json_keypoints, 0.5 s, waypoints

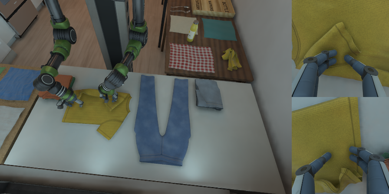R 483 -123 18, 0 0 -100, -8 -100 1, 44, tips 0 -31 146, 12 30 146, -12 30 146. L 420 82 21, 0 0 -100, 13 -99 0, 18, tips 0 18 146, 12 -17 146, -12 -17 146. Base. Camera 826 329 838, -48 -2 -88, -11 99 3
{"right": {"points": [484.0, -122.1, 138.0, 486.1, -90.7, 17.8, 480.7, -154.7, 18.2], "thumb": [0.0, -31.4, 145.5], "index": [11.5, 30.0, 146.4], "middle": [-11.5, 29.9, 146.5]}, "left": {"points": [420.1, 82.2, 140.5, 422.3, 63.6, 20.5, 417.3, 101.0, 20.5], "thumb": [0.0, 17.9, 145.7], "index": [11.5, -16.9, 146.3], "middle": [-11.5, -16.7, 146.3]}, "base": [0.0, 0.0, 0.000]}

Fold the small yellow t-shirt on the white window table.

{"right": {"points": [484.1, -122.4, 136.7, 486.0, -91.3, 16.5, 480.7, -154.2, 16.8], "thumb": [0.0, -31.1, 145.4], "index": [11.5, 30.4, 146.7], "middle": [-11.5, 29.2, 146.5]}, "left": {"points": [424.4, 96.1, 140.1, 428.4, 76.8, 20.1, 419.2, 114.9, 20.1], "thumb": [0.0, 18.9, 144.7], "index": [11.5, -17.3, 146.5], "middle": [-11.5, -17.7, 147.3]}}
